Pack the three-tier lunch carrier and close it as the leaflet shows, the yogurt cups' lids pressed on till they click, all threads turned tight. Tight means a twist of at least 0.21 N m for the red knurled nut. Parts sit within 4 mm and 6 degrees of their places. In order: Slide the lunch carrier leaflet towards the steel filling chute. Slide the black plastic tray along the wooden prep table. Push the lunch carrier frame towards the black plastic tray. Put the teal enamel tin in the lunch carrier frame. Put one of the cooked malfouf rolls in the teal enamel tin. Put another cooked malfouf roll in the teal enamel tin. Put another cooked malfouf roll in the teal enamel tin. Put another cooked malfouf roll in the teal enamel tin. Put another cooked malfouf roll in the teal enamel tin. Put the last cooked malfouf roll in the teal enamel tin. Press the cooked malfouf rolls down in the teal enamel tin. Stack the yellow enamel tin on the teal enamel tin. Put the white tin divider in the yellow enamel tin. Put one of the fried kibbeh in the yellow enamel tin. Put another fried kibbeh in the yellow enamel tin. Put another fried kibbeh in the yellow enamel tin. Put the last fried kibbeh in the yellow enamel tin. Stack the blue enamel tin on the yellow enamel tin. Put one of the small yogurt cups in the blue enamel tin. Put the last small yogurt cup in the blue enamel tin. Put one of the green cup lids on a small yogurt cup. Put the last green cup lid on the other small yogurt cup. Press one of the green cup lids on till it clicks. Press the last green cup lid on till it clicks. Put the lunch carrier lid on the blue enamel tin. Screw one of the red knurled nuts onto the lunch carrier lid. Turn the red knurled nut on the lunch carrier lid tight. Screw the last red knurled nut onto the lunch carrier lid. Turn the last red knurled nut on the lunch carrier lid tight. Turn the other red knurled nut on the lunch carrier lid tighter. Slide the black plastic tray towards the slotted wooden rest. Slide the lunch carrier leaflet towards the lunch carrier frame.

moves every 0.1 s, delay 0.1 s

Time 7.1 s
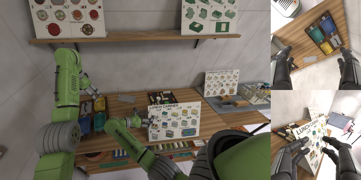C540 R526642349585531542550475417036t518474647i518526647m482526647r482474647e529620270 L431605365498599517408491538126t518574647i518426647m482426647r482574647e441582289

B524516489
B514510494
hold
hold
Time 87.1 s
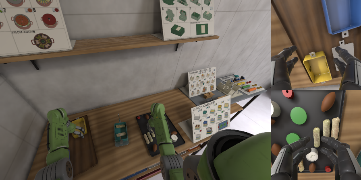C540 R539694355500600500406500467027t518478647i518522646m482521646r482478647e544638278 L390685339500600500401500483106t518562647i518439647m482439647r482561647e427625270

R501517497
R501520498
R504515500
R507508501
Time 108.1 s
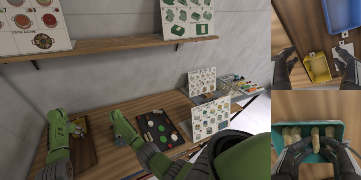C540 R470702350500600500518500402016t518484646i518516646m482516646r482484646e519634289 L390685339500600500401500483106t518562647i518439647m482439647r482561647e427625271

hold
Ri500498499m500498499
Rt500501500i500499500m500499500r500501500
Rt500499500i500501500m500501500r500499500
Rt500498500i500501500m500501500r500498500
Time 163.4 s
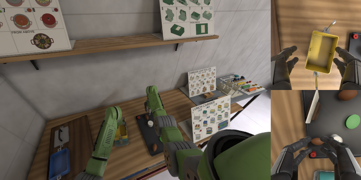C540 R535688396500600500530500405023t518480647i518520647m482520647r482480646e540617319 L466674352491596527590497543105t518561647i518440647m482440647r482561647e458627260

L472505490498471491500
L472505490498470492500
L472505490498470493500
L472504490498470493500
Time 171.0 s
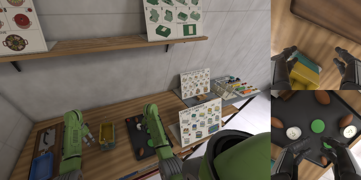C540 R526688350500600500580500440023t518480647i518520647m482520647r482480646e541634275 L414685336500600500424500565105t518561647i518440647m482439647r482561647e439631262

R497499476500507500500
R496500464500511500500
R495500455500514500500
R494499449500515500500
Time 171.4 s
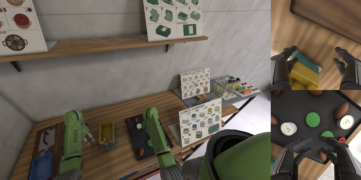C540 R525688340500600500573500432023t518480647i518520647m482520647r482480646e543635265 L414685335500600500424500565105t518561647i518440647m482439647r482561647e439631262

R494500447499516500500
R494500447499516500500
R494500448499516500500
R494501449499516500500
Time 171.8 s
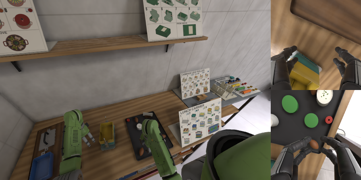C540 R522687319500600501555501417023t518480647i518520647m482520647r482480646e548636247 L414685336500600500424500565105t518561647i518440647m482439647r482561647e439631263

R494501453499515500500
R495501459499513500500
R497501471499509501500
R498500483499505501500e510503493 Le500499500
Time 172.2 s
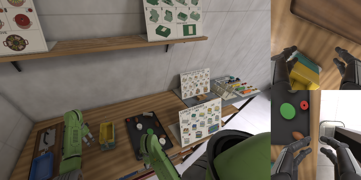C540 R519687299501600501535501406023t518480647i518520647m482520647r482480646e559635233 L414685336500600500424500565105t518561647i518440647m482439647r482561647e438631263

R499500492
hold
hold
hold
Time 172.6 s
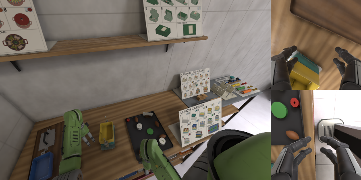C540 R519687295500600500531500405023t518480647i518520647m482520647r482480646e562635231 L414684336500600500424500565105t518561647i518440647m482439647r482561647e438630263

hold
R500501493500498500500
R498502487500496500500
R496504477500492500500
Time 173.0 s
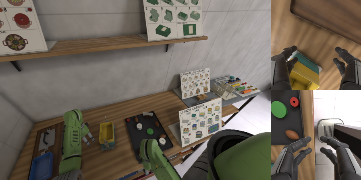C540 R519688293500600500533500406023t518480647i518520647m482520647r482480646e564634230 L414684336500600500424500565105t518561647i518440647m482439647r482561647e439630263

R495506467500487500500
R493508458500483500500
R492509452500481500500
R492509448499480501500
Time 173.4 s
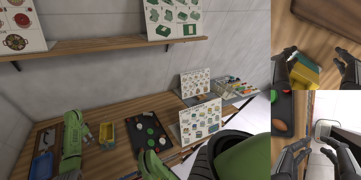C540 R516690281501600501549500413023t518480647i518520647m482520647r482480646e575633231 L414684336500600500424500565105t518561647i518440647m482439647r482561647e439630263

R492509449499480501500
R493509453499482501500
R493508459499484500500
R495506467499488500500
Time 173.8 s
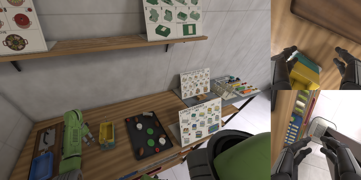C540 R512694260500600501572501430023t518480647i518520647m482520647r482480646e589632253 L414684336500600500424500565105t518561647i518440647m482439647r482561647e438630263

R496505477499492500500
R498507488499496500500
R499508495
R500505498
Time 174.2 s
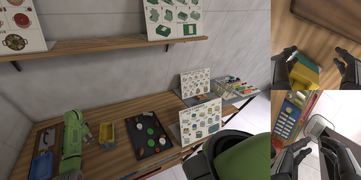C540 R511697250501600501580500440023t518480647i518520647m482520647r482480646e586634265 L414684336500600500424500565105t518561647i518440647m482439647r482561647e439630263

Re502507497
hold
Re501505498
R500500499
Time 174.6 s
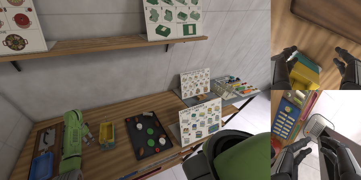C540 R511698250500600500580500440023t518480647i518520647m482520647r482480646e586635264 L414684336500600500424500565105t518561647i518440647m482439647r482561647e438630263

hold
Rt500504500i500497500m500497500r500503500
Rt500506500i500494500m500495500r500505500
R500500499t500506500m500495500
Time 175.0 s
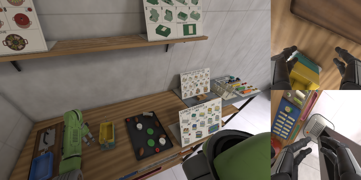C540 R511698250500600500580500440022t518481647i518519647m482520647r482480646e586636264 L414684336500600500424500565105t518561647i518440647m482439647r482561647e438630263

Rt500506500i500494500m500495500r500505500
Rt500506500i500494500m500495500r500505500
Rt500506500i500494500m500495500r500505500
Rt500506500i500494500m500494500r500505500
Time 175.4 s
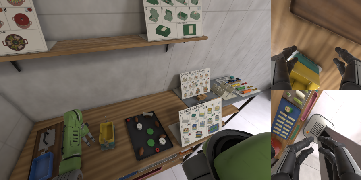C540 R511698250500600500580500440007t518489647i518512647m482514647r482486647e586636264 L414684336500600500424500565105t518561647i518440647m482439647r482561647e438630263

Rt500505500i500494500m500494500r500505500
R500499499m500494500r500505500
R500493499t500502499i500496499m500495500r500505500
R500485499t500504498i500494497m500496498r500503498
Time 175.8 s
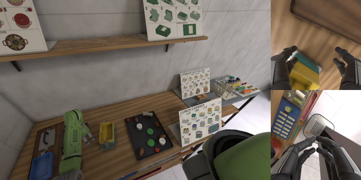C540 R511698250500600500580500440000t518494648i518508648m482507647r482492647e586635264 L414684336500600500424500565105t518561647i518440647m482439647r482561647e438630263

R500473499i500493497m500496498r500504498
R500464501500500500500t500505498i500493497m500495497r500504498
R497466508500502500500i500492497r500505498
R492475517500504500500t500505498m500495498
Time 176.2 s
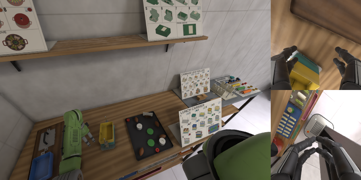C540 R511686250500600500580500440000t518495647i518507647m482506646r482493646e586633262 L414684336500600500424500565105t518561647i518440647m482439647r482561647e438630263

R487485531500506500500
R483492542500509499500i500493497
R481495548501510499500t500504498
R480496551501511500500
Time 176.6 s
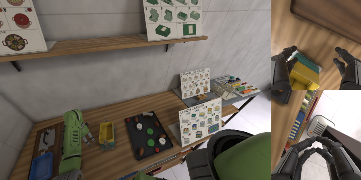C540 R505680266500600499573499432000t518495647i518507647m482506647r482493646e575634247 L414684336500600500424500565105t518561647i518440647m482439647r482561647e438630263

R480496552501511500500i500494497
R481496552502510500500
R481496551502510500500t500504498
R481495550501511500500m500496498r500504498
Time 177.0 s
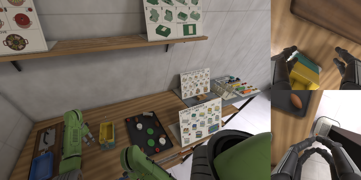C540 R498678285500600499563499422000t518494647i518507647m482506647r482493646e561635246 L414684336500600500424500565105t518561647i518440647m482439647r482561647e439630263

R481495550501511500500t500503498
R480495551502511500500
R480495551502511500500i500495497
R480495551501510500500
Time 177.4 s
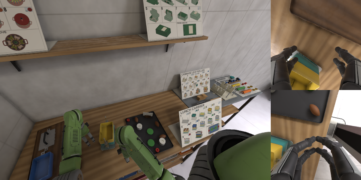C540 R490677307500600499549499413000t518494647i518506647m482506646r482493646e543635257 L414684336500600500424500565105t518561647i518440647m482439647r482561647e439630263

R480495551501510500500i500495498
R480495551502511501500t500503498i500495498
R480495550502511501500
R480495549501511500500i500495498 L501499499
